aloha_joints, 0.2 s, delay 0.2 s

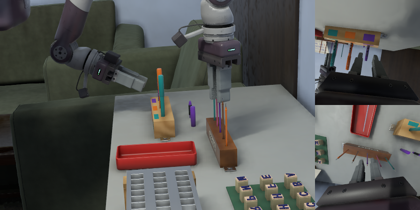R joints 7 60 19 69 0 32 -20, 532 -248 127, 0 0 -100, -23 97 0, 20. L joints -22 60 63 80 0 -88 0, 413 43 92, 84 -34 -43, 38 93 -1, 30. Torso joints 825. Base. Camera 165 -1286 466, 20 93 -31, 97 -23 -6
[-0.392, 1.054, 1.096, 1.394, 0.001, -1.532, 0.007, 0.31, 0.123, 1.050, 0.331, 1.200, -0.003, 0.560, -0.347, 0.21, 0.825, 0.000, 0.000, 0.000]

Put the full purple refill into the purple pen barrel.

[-0.392, 1.054, 1.096, 1.394, 0.001, -1.533, 0.007, 0.31, 0.121, 1.072, 0.333, 1.187, -0.003, 0.549, -0.346, 0.21, 0.825, 0.000, 0.000, 0.000]
